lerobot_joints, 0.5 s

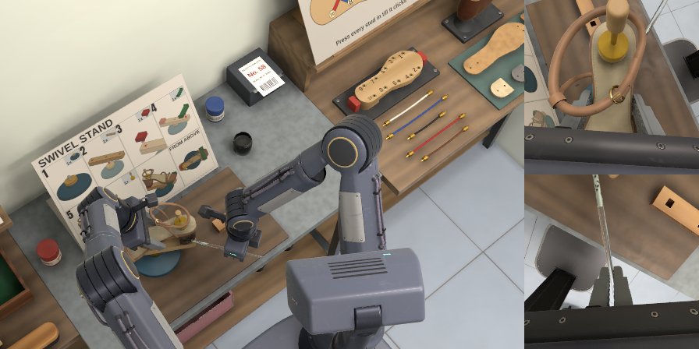R joints 0 38 17 120 -49 41 23, 374 -119 931, -1 0 -100, 57 -82 -1, 5. L joints -12 61 -5 72 16 60 65, 530 11 927, -22 -45 -86, -90 44 0, 53. Torso joints 589. Base. Camera -161 325 2590, 35 -32 -88, -62 -78 4
{"right_j1.pos": -0.3, "right_j2.pos": 37.7, "right_j3.pos": 17.4, "right_j4.pos": 120.3, "right_j5.pos": -49.4, "right_j6.pos": 40.8, "right_j7.pos": 23.2, "right_grip.pos": 5, "left_j1.pos": -11.6, "left_j2.pos": 60.9, "left_j3.pos": -5.2, "left_j4.pos": 72.3, "left_j5.pos": 15.9, "left_j6.pos": 59.6, "left_j7.pos": 65.0, "left_grip.pos": 48, "t1.pos": 588.8, "forward.pos": 0.0, "left.pos": 0.0, "turn_left.pos": 0.0}

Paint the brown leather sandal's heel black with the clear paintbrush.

{"right_j1.pos": 4.7, "right_j2.pos": 36.6, "right_j3.pos": 20.2, "right_j4.pos": 120.4, "right_j5.pos": -51.2, "right_j6.pos": 42.3, "right_j7.pos": 11.3, "right_grip.pos": 0, "left_j1.pos": -11.6, "left_j2.pos": 60.9, "left_j3.pos": -5.2, "left_j4.pos": 72.4, "left_j5.pos": 15.6, "left_j6.pos": 59.8, "left_j7.pos": 64.5, "left_grip.pos": 30, "t1.pos": 588.3, "forward.pos": 0.1, "left.pos": -0.1, "turn_left.pos": 0.0}
